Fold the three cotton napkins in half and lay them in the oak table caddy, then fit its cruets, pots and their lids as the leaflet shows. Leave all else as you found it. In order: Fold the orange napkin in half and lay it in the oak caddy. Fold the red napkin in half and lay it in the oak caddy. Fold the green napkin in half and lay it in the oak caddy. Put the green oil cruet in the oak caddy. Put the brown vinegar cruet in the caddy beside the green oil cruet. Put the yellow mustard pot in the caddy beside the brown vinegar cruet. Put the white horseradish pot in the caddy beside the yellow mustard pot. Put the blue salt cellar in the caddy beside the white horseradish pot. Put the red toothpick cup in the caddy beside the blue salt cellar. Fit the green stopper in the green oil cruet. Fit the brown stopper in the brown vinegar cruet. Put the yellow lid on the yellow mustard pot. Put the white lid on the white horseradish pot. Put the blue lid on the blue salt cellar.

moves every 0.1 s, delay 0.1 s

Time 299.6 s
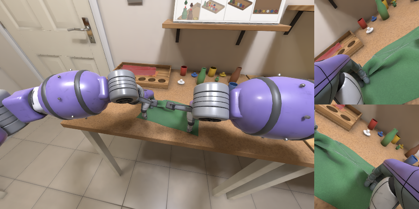C542 R531588319500600500535500594052t515513624i521580626m504580625r487581621e595536273 L489588335501600505471505404049t515488624i521423625m504423625r487422621e407547291 E508542

Rm501500500 L501501503i500496500
L501501503499500500500t501509500i500495500m500493500r500495500
L501501503t501507500m500493500
Ri500500501 L501501503t501508499i500494500m500490500r501495500
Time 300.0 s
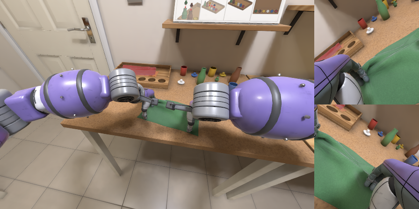C542 R531588319500600500535500594052t515513624i521580625m504580625r487581621e595536273 L489588336501600505471505404061t515494624i521418625m504418625r487417621e408547291 E508542

L501501503m500492500r501496500e500496501
L501501503t501506499i500494500m500491500r500495500
L500501504t501505500i500495500m500492500r500495500
L501500504t500505500i500495500m500497500r500495500
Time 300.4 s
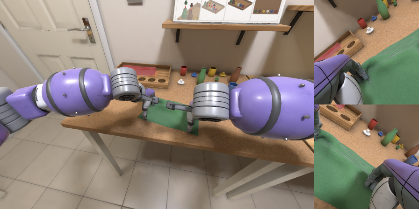C542 R531588319500600500535500594052t515513624i521580626m504580625r487581621e595536273 L489588337501600504471504404076t515501623i521412625m504408625r488412622e408546292 E508542

L501500503t500505500i500496500r500495500
L501500503500500500500i500496500m500500501r500495500
Rm499500500 L501500503t500500501i500496500m500499500r500496500
L501500504499500500500t499499501i500495500m500497500r500496500
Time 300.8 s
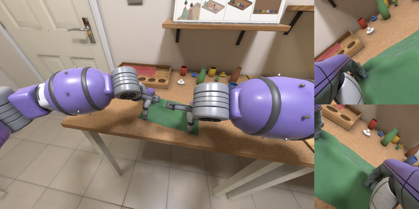C542 R531588319500600500535500594052t515513624i521580626m504580625r487581621e595536273 L490588339501600504471504404086t516507623i521406626m504405625r488405622e409546292 E508542

Ri500500499 L501500504t499498501
hold
Lt500498500
Rm501500500
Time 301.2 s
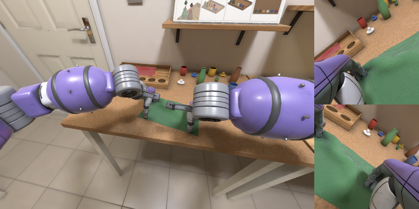C542 R531588319500600500535500594052t515513624i521580625m504580625r487581621e595536273 L490588340501600503471503404089t515506624i521401626m504402625r488401622e410546293 E508542

L500501500
hold
Ri500500501
Rm500500501 L500500500
L500499500
L500497500i500501500
L500495500
L500493500t500498500m500501500r500502500
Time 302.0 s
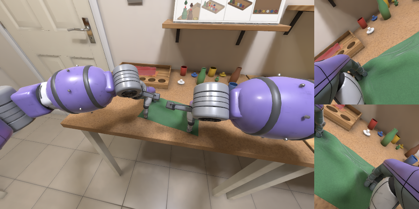C542 R531588319500600500535500594052t515513624i521580626m504580625r487581621e595536273 L490587340501600503471503404088t515505624i521401626m504402625r488401622e410546293 E508542

L500493500t500499500i500501500r500501500
L500495500t500498500i500502500m500502500r500502500
L500497500t500495501r500505500
Lt500490501i500504500m500503500r500506500
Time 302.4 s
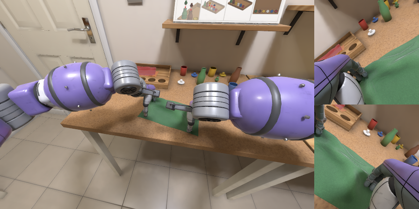C542 R531588319500600500535500594052t515513624i521580626m504580626r487581621e595536273 L490585340501600503471503404085t515503624i521403626m504403625r488403622e410545293 E508542

Rm499501500 L500500499t500499500i500501500m500501500r500503500
L500501498t500494500i500503500m500502500r500503500
L500501497499500501500t500501499m500503500r500501500
L500501497t500497500m500502500r500503500
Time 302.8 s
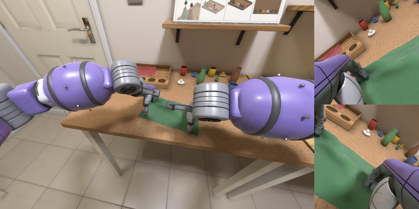C542 R531588319500600500535500594052t515513624i521580626m504580625r487581621e595536273 L490585339501600503471503404077t515498625i521406626m504405625r488408622e409545293 E508542

Rt499499500 L500500497t500487500i500508500m500506500r500503500
Rm500501500 L499501496499500500500t500496500i500504500r500505500
L499501496t500497500i500504500m500505500r500505500
L499501496499500500500t500499500i500504500m500505500r500505500
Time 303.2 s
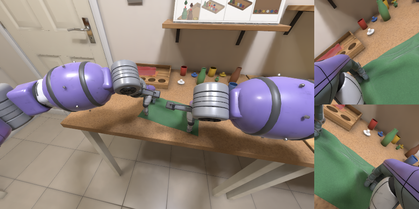C542 R531588319500600500535500594052t515513624i521580626m504580625r487581621e595536273 L490585338501600502471502404061t515488625i521413626m504410625r488412622e409545293 E508542

L500501496499500500500t500498500m500505500r500505500
Rm501500500 L500501497499500501500t500497500i500504500m500505500r500504500
Ri501501499 L500501498i500504500m500505500
Rt500499500 L500500499499500500500t500494500m500502500
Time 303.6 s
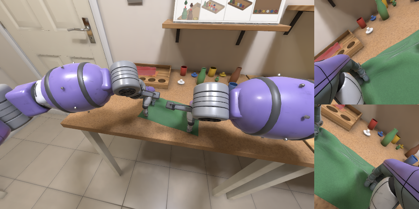C542 R531588319500600500535500594052t515513624i521580626m504581625r487581621e595536273 L490585336500600501471501404056t515488625i521416626m504416625r488418622e409545293 E508542

Lt500499500m500502500
Lt500495500i500503500m500502500
Ri499499500 Lt500502500i500501500m500501500
hold
Ri499499501 L500501500i500499500
hold
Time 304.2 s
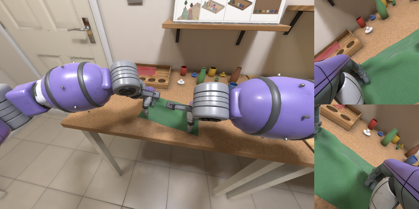C542 R531588319500600500535500594052t515513624i521580625m504580625r487581621e595536273 L490585336500600500471500404050t515485625i521421626m504420625r488419622e409545293 E508542

Rm499500500 L499502500500501500500
L499504499500502500500
L499505499500502500500
Ri501501500 L499506500500502500500
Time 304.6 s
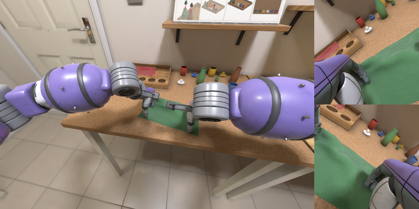C542 R531588319500600500535500594052t515513624i521580626m504580625r487581621e595536273 L489586335500600500470500405051t515486625i521420626m504420625r488419622e409545292 E508542

L499506500500502500500
L499504500
Rm501500500 L499502499500501500500
hold
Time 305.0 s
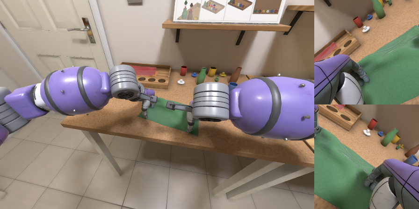C542 R531588319500600500535500594052t515513624i521580626m503580625r487581621e595536273 L489588336500600500467500406051t515486625i521420626m504420625r488419622e408546292 E508542

L500502500
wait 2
Rt499500500i500500499r500497500 Lt500499500r500503500
Rt500505500i500497500m500499500r500494500 Lt500495499i500503499m500501500r500506500
Rt500510499i499494500m500497500 Lt500490499i500505499m500502500
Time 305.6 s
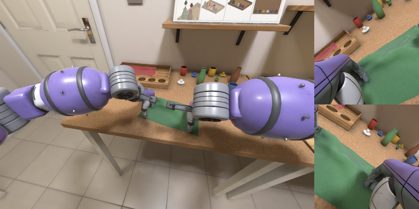C542 R531588319500600500535500594052t515513624i521580625m504580625r487580621e595536273 L489588335500600500467501406051t515486625i521420626m504420625r488420622e407546291 E508542

Rt501514499i499493500m500496500 Lt501488498i500507499m500504499r500504500
Rt501514498i500493499m500495499r500497500 Lt501488499i500507500m500505500r500503500
Rt500509499i500493499m500495500r500496500 Lm500505500r500504500
Rm500495500r500495500 Lt500496500i500504500m500504500r500504500
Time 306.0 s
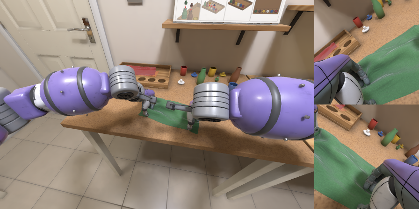C542 R531588319500600500535500594033t516527623i521573625m504577625r487574621e595536273 L489588335500600500467500406033t516473623i521427625m504423624r488426622e407546291 E508542

Rt499499500i500498500r500495500 Lt499499500m500504500r500505500
Ri500499500m500496500r500496500 Lt499501500
Rt500497501r500497500 Lt499503500i500501500r500501500
Rt500500501r500498500 Lt499506501i500500501m500501501r500498500
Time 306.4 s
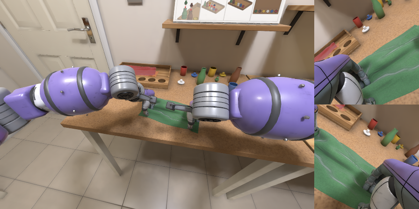C542 R531588319500600500535500594029t515527623i521569625m504573625r488568621e595536273 L489588335500600500467500406028t516471623i521429625m504427624r488431622e407546291 E508542

Rt500503500i500498500m500497500 Lm500501501
Rt500505499i500496500m500497500r500499500 Lt500502501i500502500m500502500r499500500
Rt501508498i500494499m500496499r500498500 Lt500497500m500501500r500504500
Rm500496500 Lt501491499i500505499m500502500r500505500
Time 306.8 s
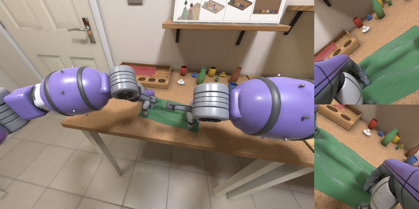C542 R531588319500600500535500594023t515530623i521567625m504570625r488567621e595536273 L489588335500600500467500406032t515476624i521429625m504429625r487429622e408546291 E508542

Rt500502500i500498500r500497500 Lt501487497i500507498m500503499
Rt499497501i500501501 Li500506499r500502500
Rt499498501i500500501r500498500 Lt501492498i500505499m500504499r500502500
Rt499494502i500503501m500501501r500502500
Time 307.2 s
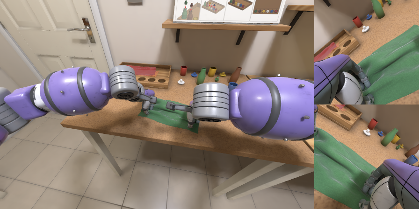C542 R531588319500600500535500594018t516533623i521564624m504568625r488564621e595536273 L489588335500600500467500406015t516464622i521436624m504431624r488434622e408546291 E508542

Ri500502501r500501500 Lt500496500i500503500m500503500r500502500
Rt500502500i500499500m500499500r500498500 Lt500496499i500503500m500503500r500502500
Rt501507498i500496499m500497499 Li500503500r500503500
Lt499500500i500502500m500502500r500503500
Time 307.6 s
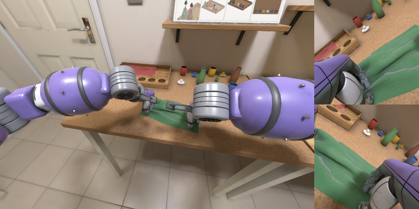C542 R531588319500600500535500594020t515531624i521564625m504568625r488563621e595536273 L489588335500600500467500406007t516459621i521439624m504435624r488437622e408546291 E508542

Rt501509497i500495498m500497499 Lt500500501m500502500
Rt500507498i500496499m500498500 Lt500501501r500502500
Rt500505499 Lt500497499i500503499m500502500
Rt499492503i500504502m500500501r500501500 Lt500496499i500504499m500502500r500502500
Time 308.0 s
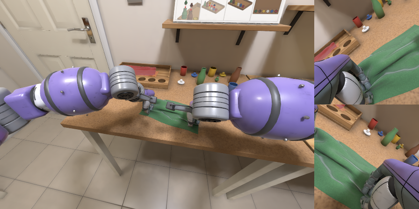C542 R531588318500600500535500594006t516541621i521559623m504565624r488562621e595536273 L489588335500600500467500406006t516459622i521440624m504437624r488439622e408546291 E508542

Rt499489504i500506502m500502501r500499500 Lm500502500
Rt500496502i500501501m500500501r500498500 Lt500498500i500501500
Rt501507498i500497499m500498500 Lt500500501r500501500
Rt501511496i500494498m500496499r500498500 Lt500502501r500502500
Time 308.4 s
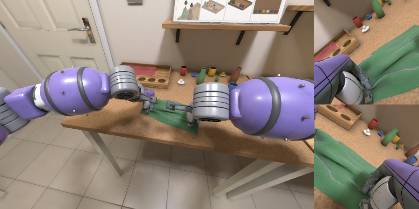C542 R531588318500600500535500594013t515535623i521561625m504565625r488561621e595536273 L489588335500600500467500406001t516457621i521442624m504439624r488441622e408546291 E508542

Rt501510497 Lt500498500i500503500m500502500
Ri500497499r500499500
Ri500498500 Lr500501500
Ri500497500m500499500r500499500 Lt500498499m500501500r500502500
Rm500498500 Lt500496499i500504499m500502500
